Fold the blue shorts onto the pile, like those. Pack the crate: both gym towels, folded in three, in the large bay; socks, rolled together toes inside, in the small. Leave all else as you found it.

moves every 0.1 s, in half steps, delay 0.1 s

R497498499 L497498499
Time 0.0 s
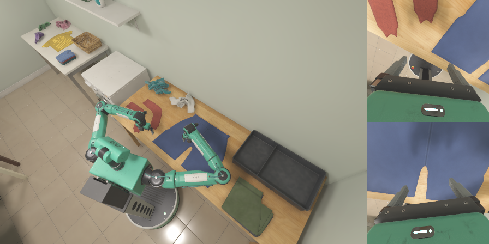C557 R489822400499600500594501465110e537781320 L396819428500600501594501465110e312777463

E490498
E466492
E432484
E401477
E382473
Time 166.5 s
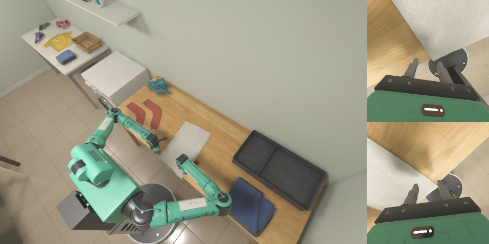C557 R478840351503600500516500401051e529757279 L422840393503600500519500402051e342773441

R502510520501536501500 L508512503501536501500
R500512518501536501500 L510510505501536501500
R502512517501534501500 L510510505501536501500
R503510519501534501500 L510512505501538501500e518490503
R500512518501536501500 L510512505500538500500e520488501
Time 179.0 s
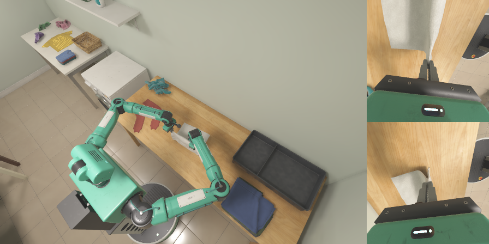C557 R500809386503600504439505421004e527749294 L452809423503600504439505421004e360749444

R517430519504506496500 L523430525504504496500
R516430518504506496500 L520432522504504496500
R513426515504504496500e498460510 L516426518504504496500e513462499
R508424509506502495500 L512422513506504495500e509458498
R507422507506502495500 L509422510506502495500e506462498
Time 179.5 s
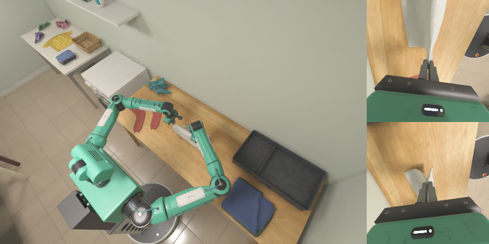C557 R505790391507600508437510423004e527740297 L458790430507600507437510423004e363739444

R507422505504502496500 L508422509504502496500e507464496
R507422507504502496500 L509422510504502496500
R507422507506502495500 L508422512507502496500
R505420509506502495500 L509422510507502496500
R507420507504502496500 L508420509506502495500
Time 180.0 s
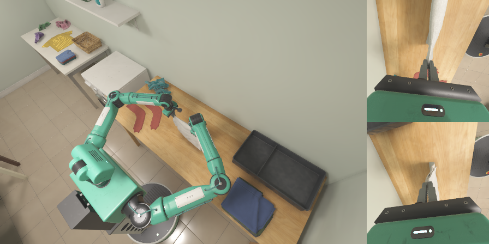C557 R507769393511599512436516425004e526730297 L460769433510599512436516425004e364729443

R507422507504502496500 L508420509506502495500
R507428507506502495500 L508426509506502495500e509464492
R503454503504502496500 L504456504
hold
L500500500
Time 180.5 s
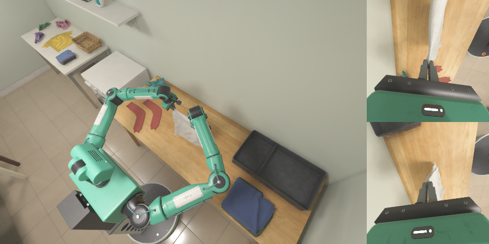C557 R508752395514598515435521427004e524720298 L462752435514598516436521426004e365720441

hold
R499498499
hold
hold
hold
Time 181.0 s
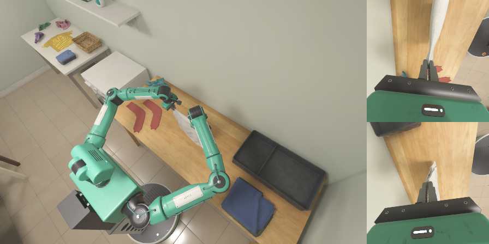C557 R508752395514598515435521426004e524721298 L463752435514598516436521426004e366720441

hold
hold
hold
hold
hold
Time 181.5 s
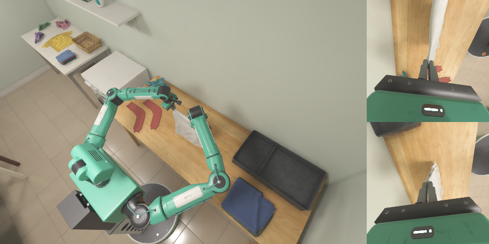C557 R509752395514598515435521426004e524721298 L463752435514598516436521426004e366720441

hold
hold
hold
hold
hold
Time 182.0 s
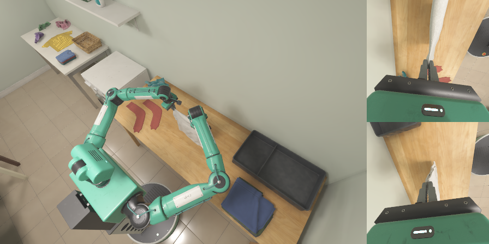C557 R508752395514598515435521426004e524721298 L463752435514598516436521426004e366720441

hold
hold
hold
hold
hold
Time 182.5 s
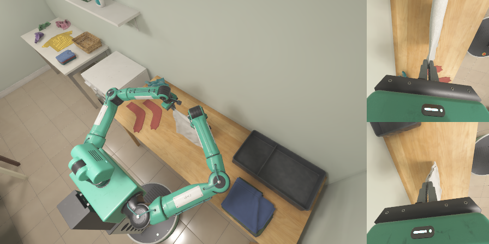C557 R508752395514598515435521426004e524721298 L463753435514598516436521426004e366720441

hold
hold
hold
hold
hold
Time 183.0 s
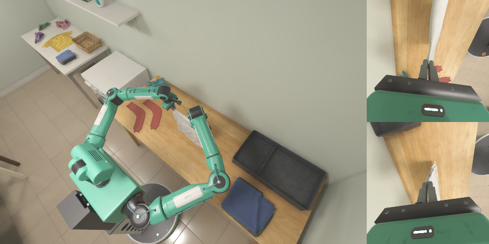C557 R508752395514598515435521426004e524721298 L463753435514598516436521426004e366720441

hold
hold
hold
hold
hold
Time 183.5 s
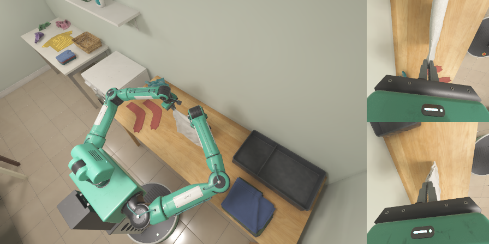C557 R508752395514598515435521426004e524721298 L463753435514598516436521426004e366720441

hold
hold
R480484478 L477484477
R460472455 L457472455
R452464443 L449464446
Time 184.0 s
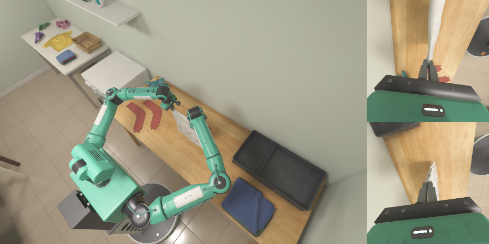C557 R506751392514598515436521426004e525720297 L460751433514598516436521426004e364719442

R452464443 L449464446
R455468446 L452468449e479482500
R460472452 L458472452e483482499
R475482472 L474482470e492490499
R491492490 Le500498500
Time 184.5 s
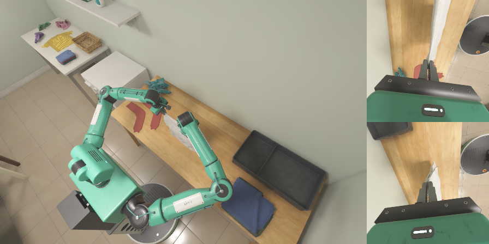C557 R494742378514598516436521426004e526716289 L448743419514598516436522426004e357715442

hold
hold
L497498497
hold
hold
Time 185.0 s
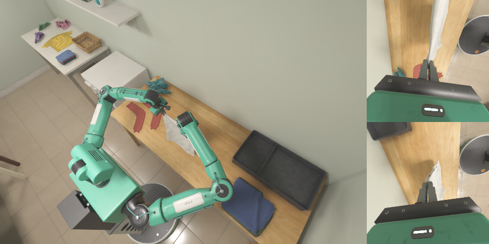C557 R494742378514598515436520426004e526716289 L447743419514598516436521426004e357714442

hold
B502499498
B508496494
B515491490
B523487485
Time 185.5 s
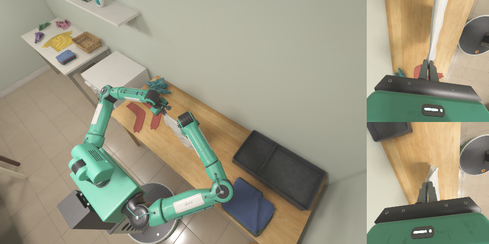C557 R496742377514598515435521427004e528716289 L450742419515598516435521427004e359714443

B529483480
B535480475
B539477472
B544474469
B548471466
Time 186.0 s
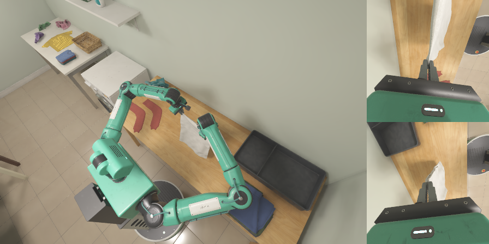C557 R525742373515598514429521433004e545716282 L482743418516598514429521433004e390714449

B551470464
B552469463
L500498497 B552468463
L497496498500502500500 B552469463
L493496495 B551470464
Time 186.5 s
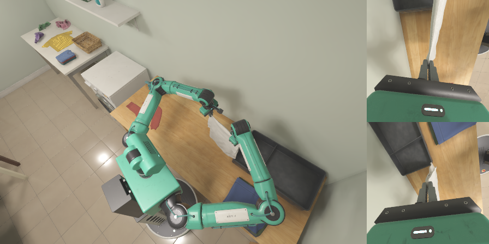C557 R566743359517598512420521444004e573716267 L531743410517598512420521444004e442714454

B548471466
B545472468
B541476471
B536479474
L493496501 B530483478
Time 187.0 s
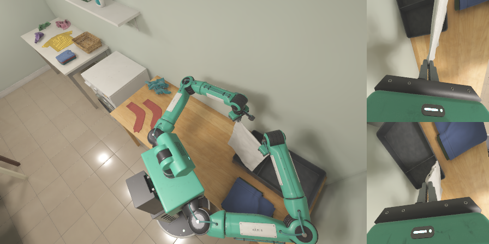C557 R601743343518598510414521454004e597716250 L572743398518598510414521454004e491714453

B524486483
B516491489
B510494494
hold
hold
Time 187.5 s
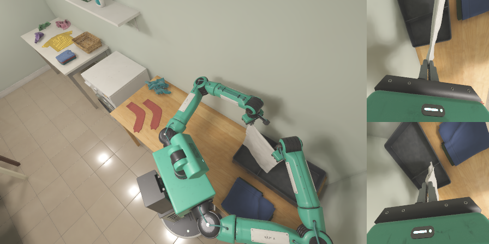C557 R614742335519598509412521458004e607716241 L587742391519598509411521458004e512714450

hold
hold
hold
hold
hold
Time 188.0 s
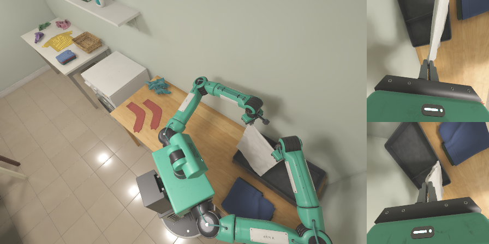C557 R614742336519598509412521458004e607716241 L587743392519598509412521458004e513714450

hold
hold
hold
hold
hold
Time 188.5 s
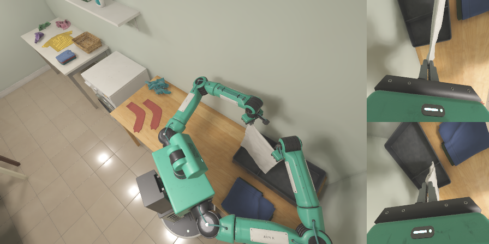C557 R613742336519598509412521458004e607716241 L587742392519598509412521458004e513714450

E490497
E467491
E442484
E431481
E442484
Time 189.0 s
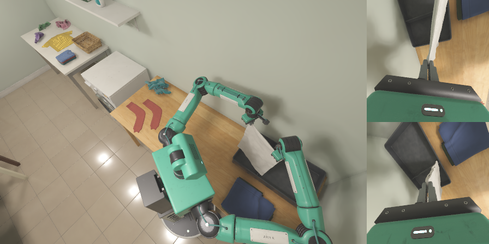C557 R613742336519598509412521458004e607716241 L587742392519598509412521458004e513714450

hold
hold
hold
hold
hold
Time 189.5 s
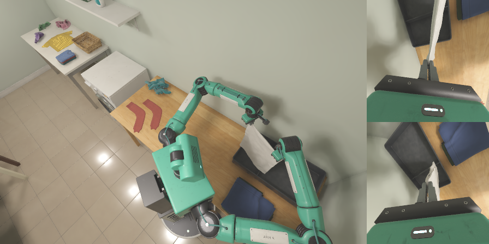C557 R613742336519598509412521458004e607716241 L587742392519598509412521458004e513714450

hold
hold
hold
hold
hold
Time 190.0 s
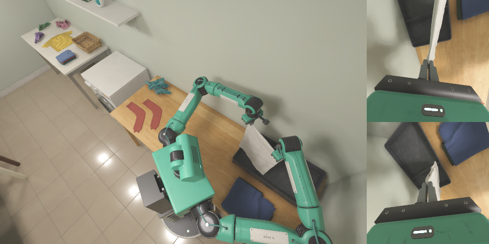C557 R613742336519598509412521458004e607716241 L587742392519598509412521458004e513714450

hold
hold
hold
hold
hold
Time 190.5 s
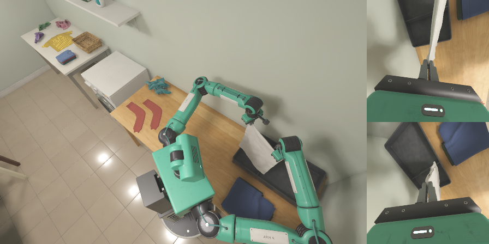C557 R613742336519598509412521458004e607716241 L587742392519598509412521458004e513714450

hold
hold
hold
hold
hold
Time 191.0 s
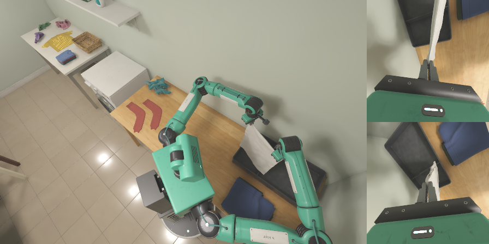C557 R613742336519598509412521458004e607716241 L587742392519598509412521458004e513714450

hold
hold
hold
R516500484502498500500 L511500479502496500500
R536502468502494500500 L521502458502494500500
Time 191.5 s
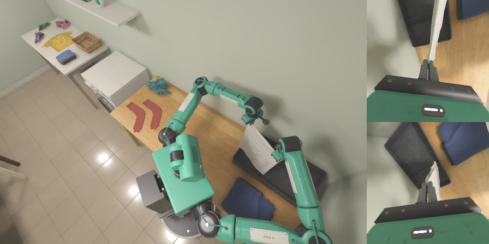C557 R614742336519598509412521458004e607716241 L587743392519598509412521458004e513714450

R546504457504492499500 L529502447504492499500
R546504457504492499500 L528500449504492499500
R541500461504492499500 L526500453504492499500
R541500463502492498500 L524500455502490498500
R541502463502490498500 L524502455502490498500
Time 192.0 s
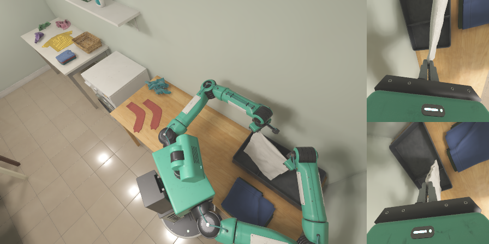C557 R626743325518597514415523452004e606720231 L595743378518597514415523452004e524712440

R541502463502490498500 L526502455504492499500e538488454
R541502463504492499500 L528502453504492499500e536486452
R541502463504492499500 L526500453502490498500
R541500463502490498500 L524502455502490498500
R543500465502490498500 L526502455502492498500e528482449
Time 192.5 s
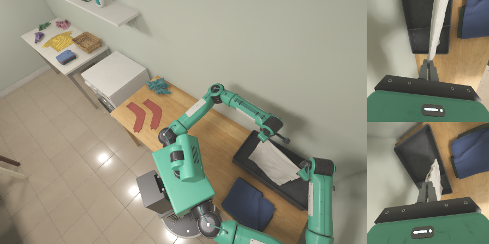C557 R639744315518597518420525445004e604724221 L603744365517597518420525445004e534709427

R542504469502490496500 L526504455502490498500e523470446
R542508469500490496500 L525506457500488496500e522480448
R544510469499490496500 L528508455499490494500
R544510473499488494500 L527510457499490494500
R544508473501488494500 L527510457501488494500
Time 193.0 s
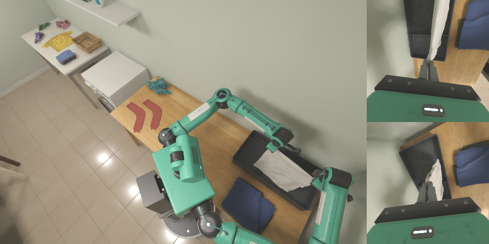C557 R652747306518596520426527438004e602727216 L612746353518596520426527438004e541704413

R544508471500490496500 L525510457501488494500
R544508469500490496500 L526508455501490494500
R542508471499488494500 L527508457499490496500
R544508473499488494500 L527510457499490496500e521506444
R539514477501490494500 L525514461501490494500
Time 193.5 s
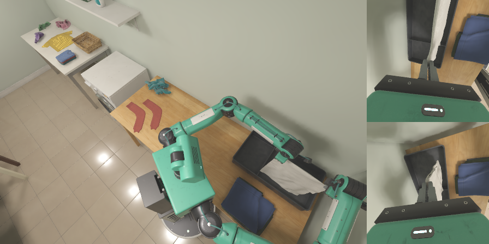C557 R665750298520595523434530431004e601729214 L620750340519596522434529431004e548706399

R524530487 L513528475
R507548495500498496500 L503548494500498496500
R498556504 L498558504502498496500
R495556505502498498500e497520492 L497558506
R496556503504498497500 L496558501502500498500e508528499
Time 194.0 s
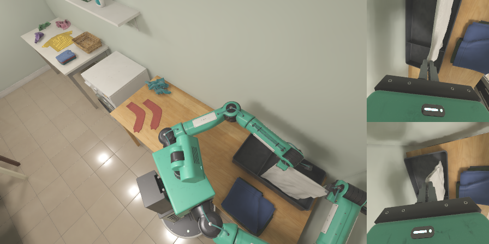C557 R670762295522595524437532429004e601734212 L623762336521594525437533429004e551711394

R500552502 L500554504502500496500e506520501
R510538513504500497500 L510538515503500494500e506520503
R520524531505500495500 L522522531505500495500e505528505
R527514540505500495500 L527512540505498495500e506524503
R528512538505500495500 L527512540505498495500
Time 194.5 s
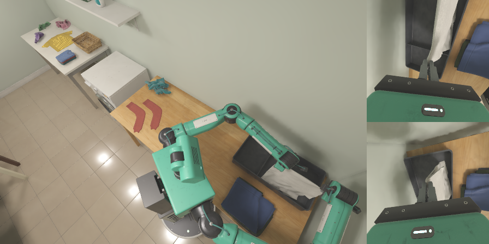C557 R674773299524593528439537430004e601738212 L627773340524593528438537431004e552717395

R528512536507500493500 L528512538507500493500
R528512534507500493500 L526514533507500493500
R528520534507500493500 L526522533507500493500
R526530535507498493500 L528530536507500495500
R526536535507498493500 L528536538507500495500
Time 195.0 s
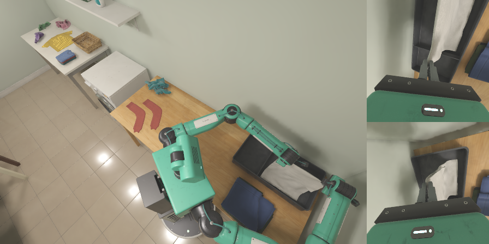C557 R682778309529590533440544433004e604740220 L635778350529590533440544433004e553721397

R526536535505500493500 L528536536505500493500
R526534535505500493500 L526536535505500493500
R524532533507500495500 L524530533507500493500
R512520520504500497500 L512518520
R501502504 L501504506
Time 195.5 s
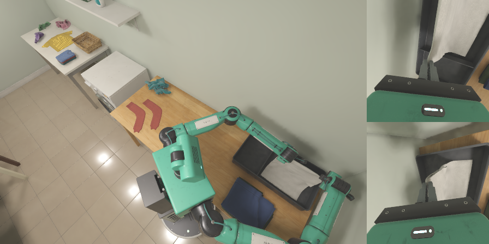C557 R690789318532587537443549435004e607746229 L643788359533587537442550435004e554728397

Le503496490
hold
hold
R498498504 L498498502
hold
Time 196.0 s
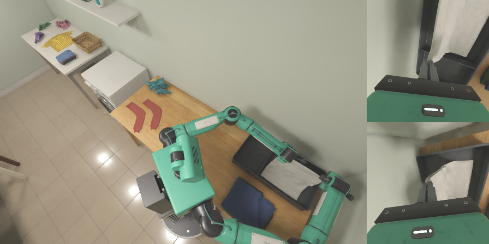C557 R690788318533587538443550435004e607747229 L644788359533587538443550435004e554727397

hold
R496496503 L496496501
hold
hold
hold
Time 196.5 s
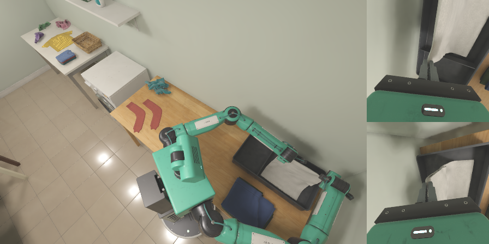C557 R690789319533587537443550435004e607747230 L644788359533587537442550435004e554727397

hold
R496496501
hold
hold
hold
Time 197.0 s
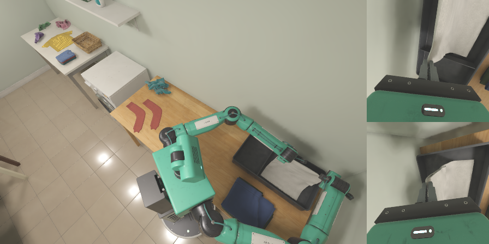C557 R690789319533587537443550435004e607747230 L644788359533587537443550435004e554727397

hold
R508512513504500497500 L508512515502498496500
R521530527505500495500 L521528529505498495500
R526538535505500495500 L526538533507500495500
R526534535507500495500 L526536535507500495500
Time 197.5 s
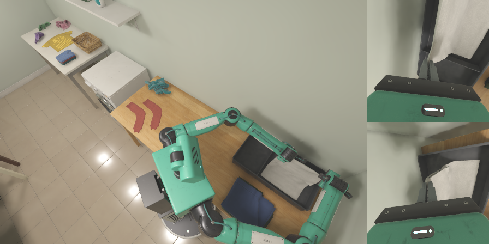C557 R693793323534585539444552436004e608749233 L647793363534585540444552436004e554729397

R524534531507500495500 L524534533505500493500
R523534529505500493500 L524530531505502493500
R522532531505500493500 L522532531507500495500
R522534531507500495500 L522534531507500495500
R521534529507500495500 L521534529505500495500
